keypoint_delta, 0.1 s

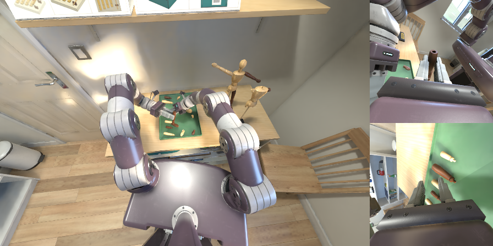R -95 708 512, -71 71 2, 64 62 45, 35. L -68 586 404, 91 16 -39, -31 -37 -87, 19. Base. Camera 797, 0 86 52, 100 0 0

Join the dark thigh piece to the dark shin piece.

R480495507529532484515504520 L500500500506507516494493484 B500500500
